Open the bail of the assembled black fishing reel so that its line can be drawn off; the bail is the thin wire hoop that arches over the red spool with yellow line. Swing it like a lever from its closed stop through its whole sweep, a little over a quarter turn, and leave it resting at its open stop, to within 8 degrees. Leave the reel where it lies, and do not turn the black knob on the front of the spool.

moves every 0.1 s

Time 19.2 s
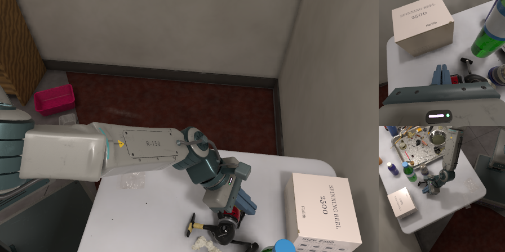C551 R536671328565573479461508408002e443574303

R500501493515512493500e481511472
R500501493515512493500
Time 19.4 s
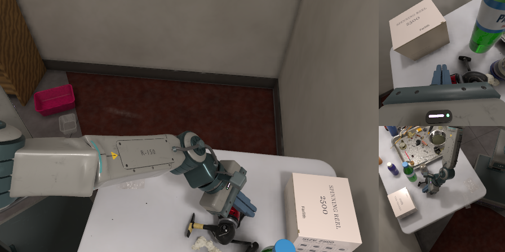C551 R535671326566572481454520414002e441577299

R500501493514512493500
R499501494513511493500
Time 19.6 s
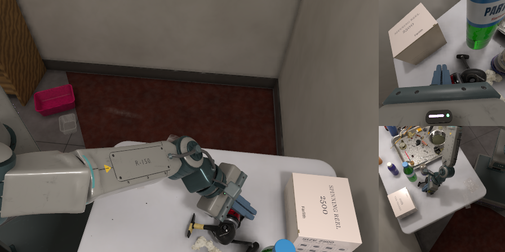C551 R535671325568571482448531420002e438580295

R499501495510508495500
R500502497506505497500
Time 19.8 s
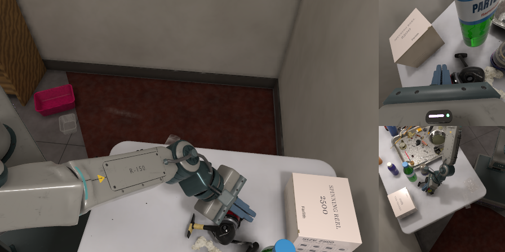C551 R534670324570570484445538425002e436583291

R501502500502502499510
R501502501500500500507
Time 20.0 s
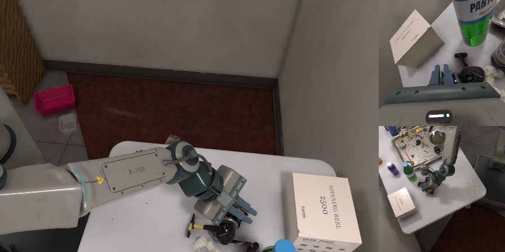C551 R534670324570569483444539426009e436583291

R501502500
hold
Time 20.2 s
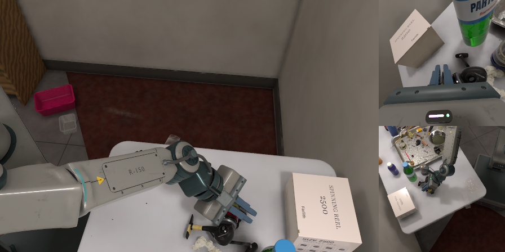C551 R534671324570569484445539426008e436583291

R504499496
R508492490
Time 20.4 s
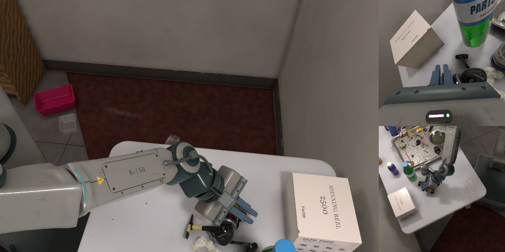C551 R535670323570569484445538426008e436583291

R512488493e492489499
R515489509e501492505
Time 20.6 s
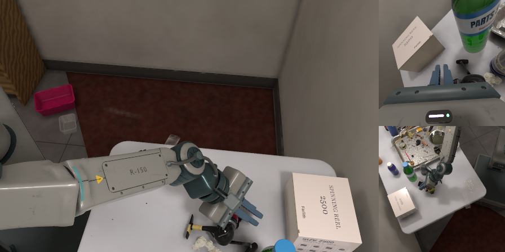C551 R537667321570569483445538426008e435581291

R513496522
R503504519
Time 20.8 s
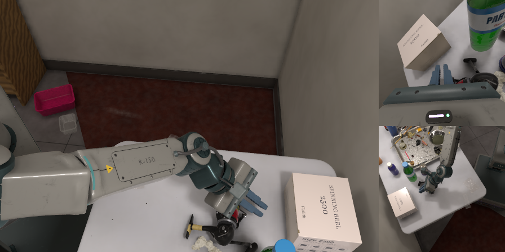C551 R540666327570569484445538426008e438581294

R493510506
R489512492
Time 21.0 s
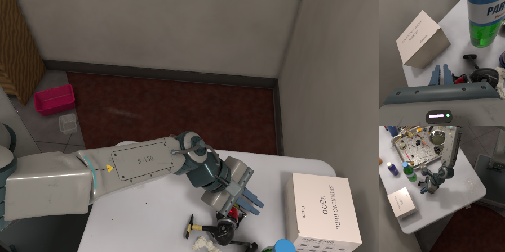C551 R538667327570569483445538426008e438582294

R491510488
R495506491
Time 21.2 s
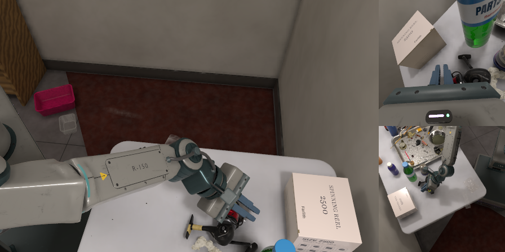C551 R536670324570569483445538426008e437582292

hold
hold
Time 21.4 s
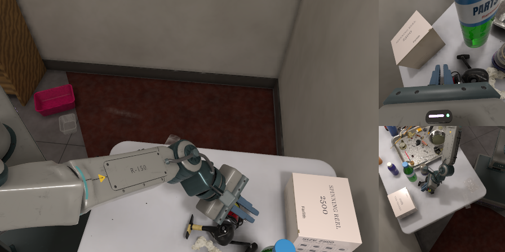C551 R535670324570569484445538426008e436582291

hold
R495492500
R487482500e478479493
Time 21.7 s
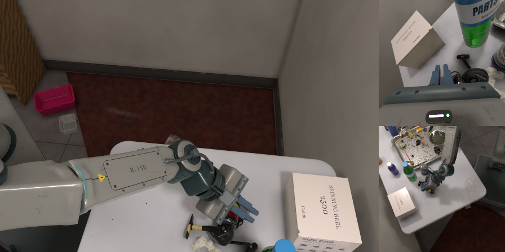C551 R535669324570569484445538426008e435581291

R477470502e469468494
R470465504500500500540e463460497
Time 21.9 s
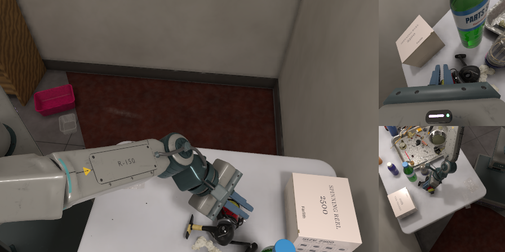C551 R530662324570569484445539426008e431576291

R468464506500500500540e461458500
R471469507500500501540e463462502
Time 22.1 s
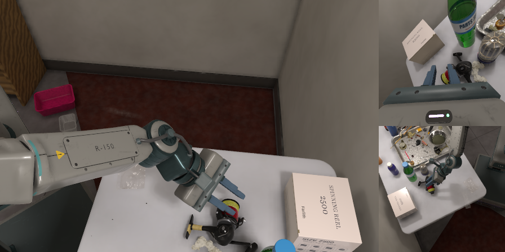C551 R523654325571569483445539426043e424568291

R480480505500500501537e471472502
R489490504
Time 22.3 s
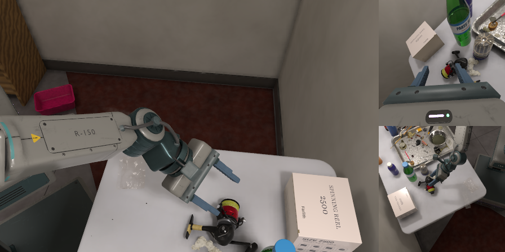C551 R518649326570569483445538426080e420562292

R496497502
hold
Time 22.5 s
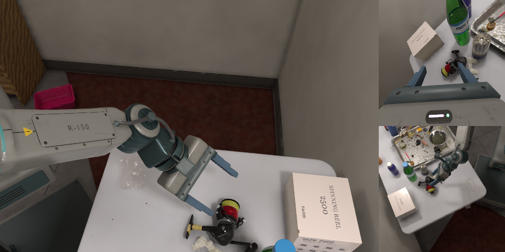C551 R517648327570569483445538426080e419561293

hold
hold
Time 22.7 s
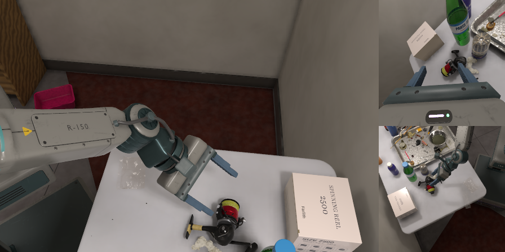C551 R517648327570569483445538426080e419560293

hold
hold
